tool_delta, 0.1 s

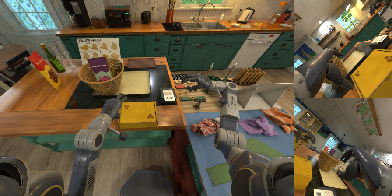R 230 431 476, -81 53 25, -51 -85 16, 35, tips 15 22 124, 24 71 125, 6 71 125, -10 40 66, -21 39 60. L -139 462 330, 4 81 59, -27 58 -77, 96, tips 15 12 123, 24 -104 125, 6 -106 125, -10 -40 66, -21 -39 60. Base. Head 0 49. Camera 677, 0 76 65, 100 0 0

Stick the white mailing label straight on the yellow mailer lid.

R499498502500500500499t500500500i500500500m500500500r499500500l500500500 L500500502500500500500t500500500i500500500m500500500l500500500 B500500500 E500500
